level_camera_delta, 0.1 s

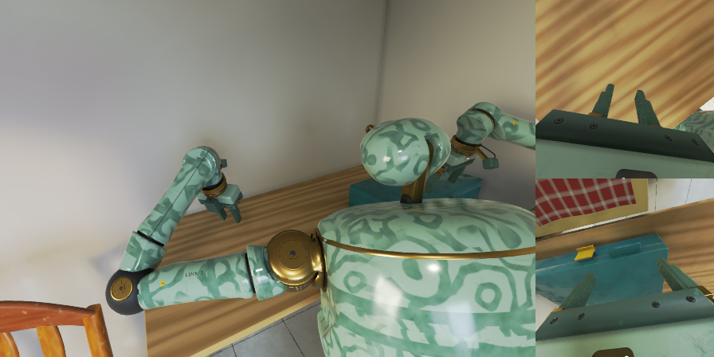R 503 373 723, -13 96 26, -89 1 -46, 108. L -138 391 643, 15 93 35, 92 0 -40, 38. Base. Camera 544, -3 40 92, 100 8 0

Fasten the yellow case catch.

R501469500498500499500 L500500500500500500500 B500500500
